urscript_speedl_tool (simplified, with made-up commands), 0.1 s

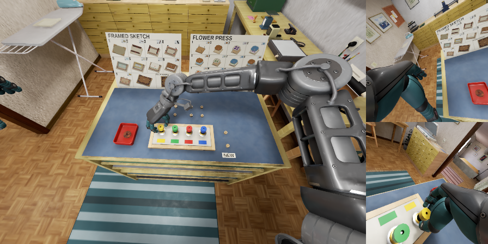R -103 488 280, 1 100 0, -88 1 -47, 34, tips 15 22 124, 24 71 126, 6 71 125, -11 42 60. L -412 218 185, 0 100 0, 41 0 -91, 96, tips 15 12 123, 21 -106 124, 4 -106 125, -13 -107 122. Base. Head -24 58. Camera 1431, 0 85 53, 100 0 0

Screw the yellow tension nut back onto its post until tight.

right: speedl(in_tool([-0.001, -0.007, -0.006, -0.04, 0.02, -1.95]), a=5)
right: rq_move(164)
right: set_thumb([0.000, 0.000, 0.000])
right: set_index([0.000, 0.000, 0.000])
right: set_middle([0.000, 0.000, 0.000])
right: set_ring([0.000, 0.000, 0.000])
left: speedl(in_tool([0.000, 0.000, 0.000, 0.00, 0.00, 0.00]), a=5)
left: rq_move(0)
left: set_thumb([0.000, 0.000, 0.000])
left: set_index([0.000, 0.000, 0.000])
left: set_middle([0.000, 0.000, 0.000])
left: set_ring([0.000, 0.000, 0.000])
set_base([0.000, 0.000, 0.00])
set_head([0.00, 0.00])
